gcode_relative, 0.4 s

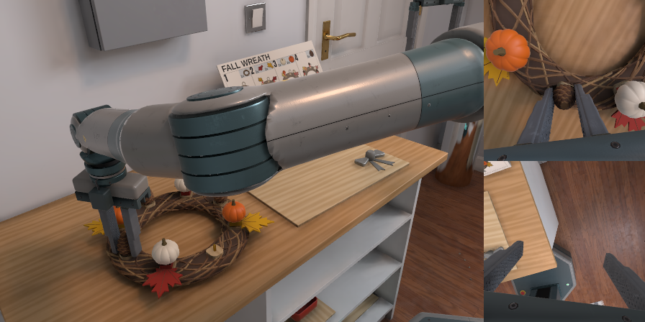R 512 -288 281, -1 0 -100, -34 -94 1, 128. L 484 716 55, 0 0 -100, -78 -63 0, 32. Base. Camera -156 850 576, 73 -48 -49, -57 -82 -5

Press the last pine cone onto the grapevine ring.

T1 G91 G1 X-0.3 Y-0.2 Z0.1
T2 G91 G1 X0.0 Y0.0 Z0.0 A0.0 B0.0 C0.0 S46.2
